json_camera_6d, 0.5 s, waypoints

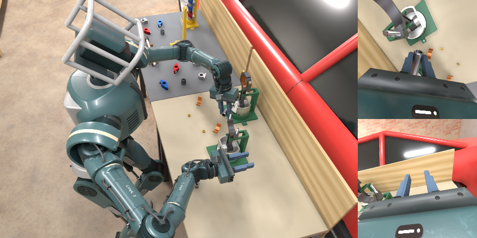R 243 145 1079, 97 -19 17, 26 74 -63, 36. L 199 -31 1312, 15 77 61, -84 -22 49, 23. Base. Camera 1170, 0 -65 -76
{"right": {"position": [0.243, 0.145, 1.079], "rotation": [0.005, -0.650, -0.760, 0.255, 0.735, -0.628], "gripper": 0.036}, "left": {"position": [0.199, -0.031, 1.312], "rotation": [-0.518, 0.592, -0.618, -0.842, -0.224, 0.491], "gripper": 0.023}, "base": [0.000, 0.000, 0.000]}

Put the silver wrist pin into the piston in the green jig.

{"right": {"position": [0.243, 0.145, 1.079], "rotation": [0.005, -0.650, -0.760, 0.254, 0.736, -0.628], "gripper": 0.036}, "left": {"position": [0.120, 0.046, 1.291], "rotation": [-0.871, 0.410, -0.271, -0.464, -0.508, 0.726], "gripper": 0.000}, "base": [0.000, 0.000, 0.000]}
